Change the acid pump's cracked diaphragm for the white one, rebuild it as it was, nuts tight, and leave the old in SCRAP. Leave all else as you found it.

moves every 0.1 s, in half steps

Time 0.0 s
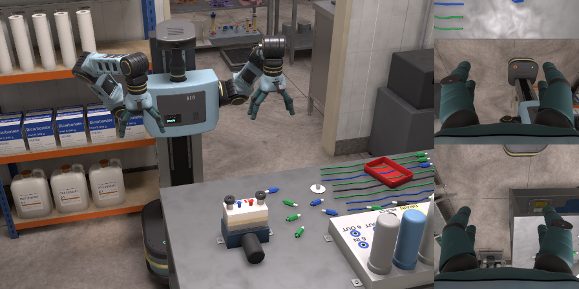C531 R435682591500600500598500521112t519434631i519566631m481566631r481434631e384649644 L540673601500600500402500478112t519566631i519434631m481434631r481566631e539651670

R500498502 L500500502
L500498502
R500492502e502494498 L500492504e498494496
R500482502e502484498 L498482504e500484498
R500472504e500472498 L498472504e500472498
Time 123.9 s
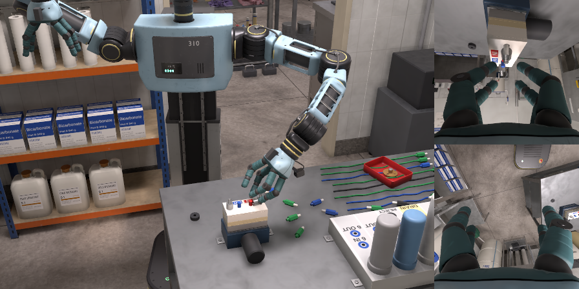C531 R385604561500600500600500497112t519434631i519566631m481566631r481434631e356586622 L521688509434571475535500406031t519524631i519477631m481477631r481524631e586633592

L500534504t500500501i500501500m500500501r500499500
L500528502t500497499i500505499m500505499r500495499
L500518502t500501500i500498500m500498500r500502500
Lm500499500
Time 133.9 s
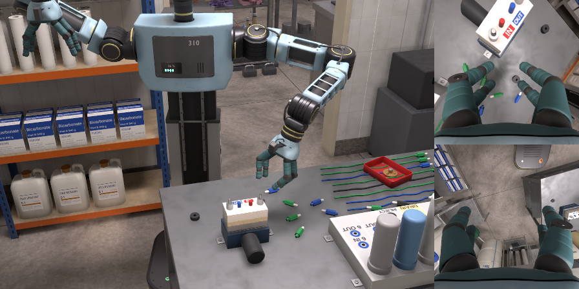C531 R385604561500600500600500497112t519434631i519566631m481566631r481434631e356585622 L534690529466593486423481561040t518528631i519472631m481472631r481528631e591633602

L484506561537424458500e483492463
L482516559531420460500e479502460
L478532559524414466500e478512464
L476552556518406473500e478520468
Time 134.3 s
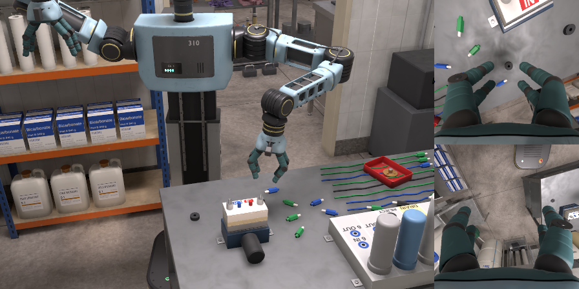C531 R385604561500600500600500497112t519434631i519566631m481566631r481434631e356585622 L531693539492600496402493516040t518528631i519472631m481472631r481528631e588633597

L474572554511398485500
L475586548507396492500
L477580541502408498500
L482566531500428500500
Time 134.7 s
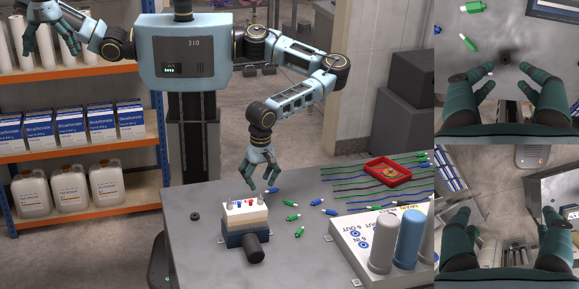C531 R385604561500600500600500497112t519434631i519566631m481566631r481434631e355585622 L527706547501600500409500459040t518528631i519472631m481472631r481528631e586638594

L489540519500456502500
hold
hold
L500500502500498500500
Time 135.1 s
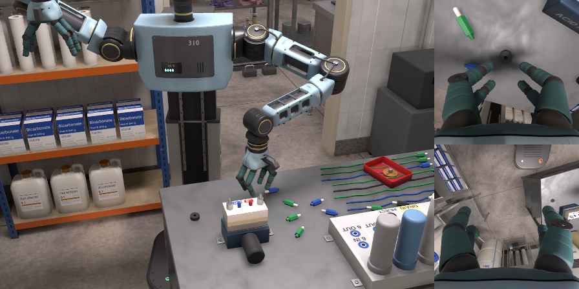C531 R385604561500600500600500497112t519434631i519566631m481566631r481434631e355585622 L526711549500600500418500442040t518528631i519472631m481472631r481528631e585640594

hold
hold
hold
L502516502500494500500
L502534502500486500500
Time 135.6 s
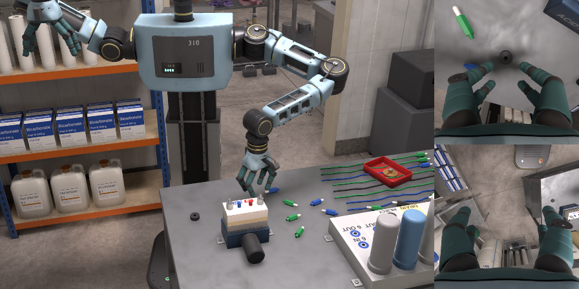C531 R385604561500600500600500497112t519434631i519566631m481566631r481434631e356585622 L526713549500600500420500440040t518528631i519472631m481472631r481528631e585640594

L502546502500486500500
L500548502500490500500
L500542502
L500534502
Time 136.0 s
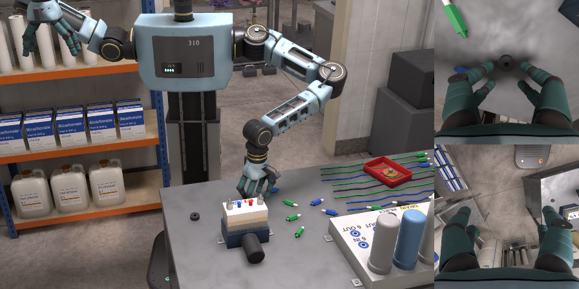C531 R385604561500600500600500497112t519434631i519566631m481566631r481434631e356585622 L526721549500600500423500436040t518528631i519472631m481472631r481528631e584643593

hold
hold
L500502502
Lt500494500i500506500m500506500r500495500
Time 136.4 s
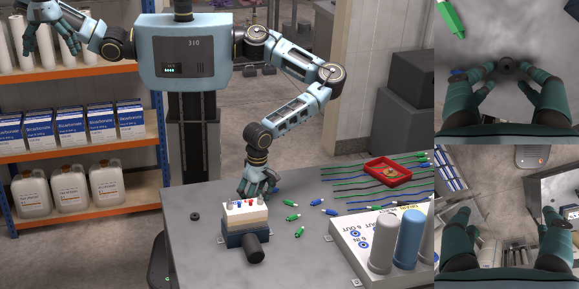C531 R385604561500600500600500497112t519434631i519566631m481566631r481434631e355585622 L526723549500600500423500436040t518528631i519472631m481472631r481528631e584644593

Lt500488500i500512500m500512500r500489500
Lt500488500i500512500r500489500
Lt500495500i500505500m500510500r500489500
Lt500501500i500500499m500505500r500496500
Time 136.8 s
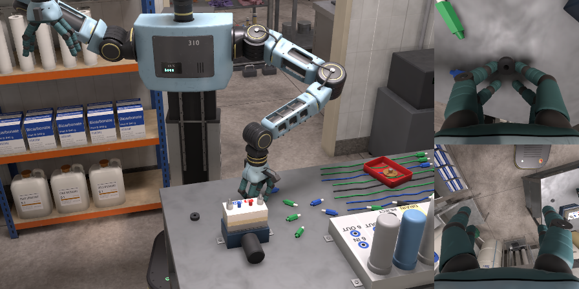C531 R385604561500600500600500497112t519434631i519566631m481566631r481434631e356585622 L526723549500600500423500436023t518519632i519480632m481484631r481517631e584644593

Lt500498499i500502499m500501500
Lt500492497i500511496m500507497r500494497
Lt500486495i500519493m500515493r500485493
Lt500483494i500525490m500520491r500480491
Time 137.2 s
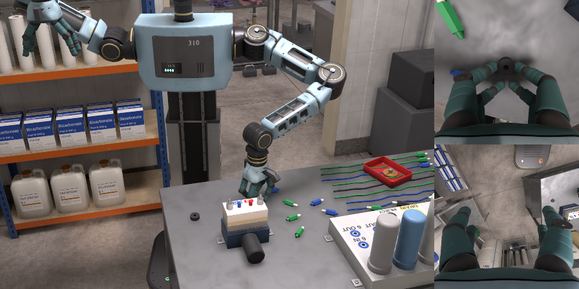C531 R385604561500600500600500497112t519434631i519566631m481566631r481434631e356585622 L526723549500600500423500436021t518517631i519480631m481493627r481508627e584644593

Lt500485494i500525490r500485493
Lm500510495
hold
hold
L500486502498492500500
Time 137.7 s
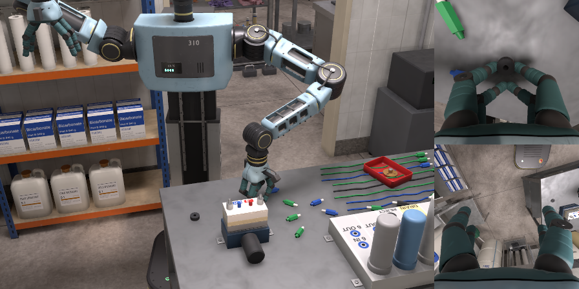C531 R385604561500600500600500497112t519434631i519566631m481566631r481434631e356585622 L526723549500600500423500436020t518517630i519480631m481495627r481506627e584644593

L498468500498480500500
L494440496500450500500
L493414491500418500500
L491392487500392500500e503470490
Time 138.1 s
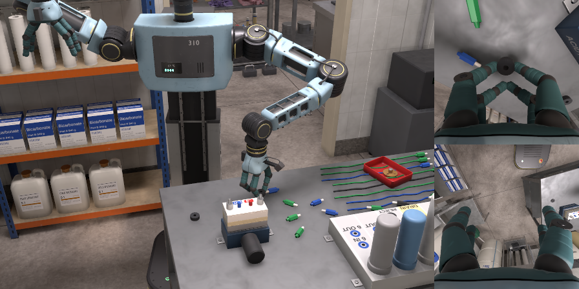C531 R385604561500600500600500497112t519434631i519566631m481566631r481434631e355585622 L525712548500600500448500414020t518517630i519480631m481495627r481506627e584642594

L491382481500376500500
L494382474500368500500
L499390464502366500500
L501408452502366500500
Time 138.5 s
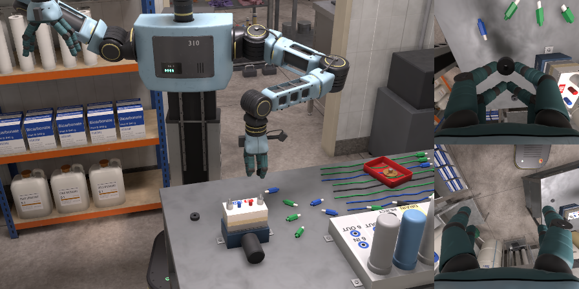C531 R385604561500600500600500497112t519434631i519566631m481566631r481434631e356586622 L524693543500600500522499403020t518517630i519480631m481495627r481506627e584637591

L504428438500364500500
L505450422500364500500
L508466412500364500500e461494455
L509482404500366500500e455496453
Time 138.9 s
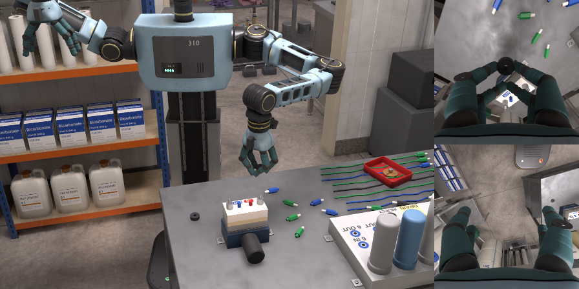C531 R385604561500600500600500497112t519434631i519566631m481566631r481434631e356585622 L525684529500600501586500448020t518517630i519480631m481495627r481506627e579636585

L511492403498366500500e453498455
L511496403496364500500e447498452
L510500408496368500500
L509504422498386500500
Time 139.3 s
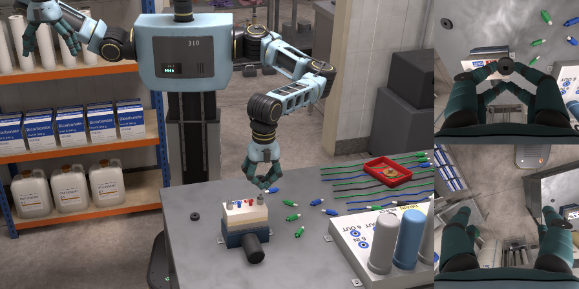C531 R385604561500600500600500497112t519434631i519566631m481566631r481434631e356586622 L527684513500600501597500524020t518517630i519480631m481495627r481506627e571635577

L508508442498412500500
L504506466498446500500
L503504486
hold
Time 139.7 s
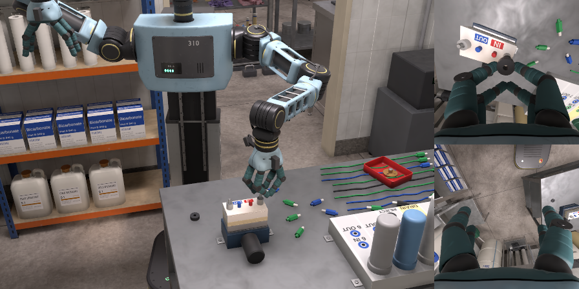C531 R385604561500600500600500497112t519434631i519566631m481566631r481434631e355586622 L528685507500600501585500553020t518517630i519480631m481495627r481506627e566635573

L502500502
hold
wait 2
L502506502
L504514504
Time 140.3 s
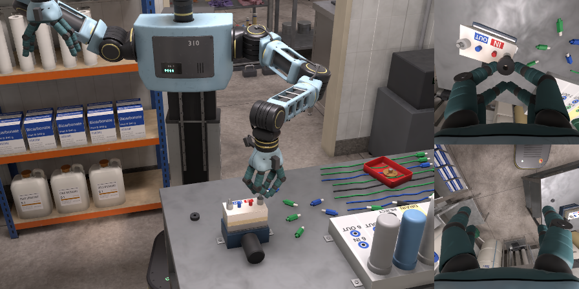C531 R385604561500600500600500497112t519434631i519566631m481566631r481434631e356586622 L528685507500600500585500553020t518517630i519480631m481495627r481506627e566636573

L504518504
L502518504
L502516502
L500514502
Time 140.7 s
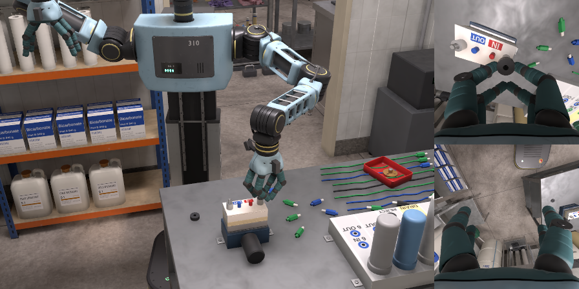C531 R385604561500600500600500497112t519434631i519566631m481566631r481434631e356586622 L528688507500600500585500553020t518517630i519481631m481495627r481506627e566637574

hold
L500504502
hold
hold
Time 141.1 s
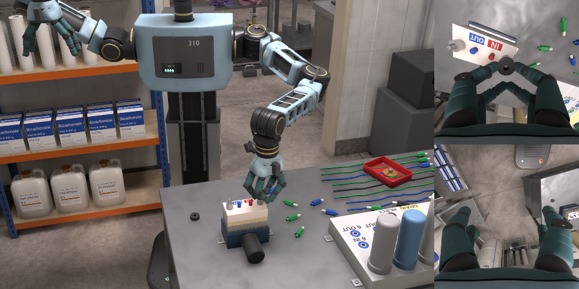C531 R385604561500600500600500497112t519434631i519566631m481566631r481434631e356586622 L528690507500600500585500553020t518517630i519481631m481495627r481506627e566637574

L492500499500548498500
L486500497500596498500
L480500497500630500500
L476500500500642500500
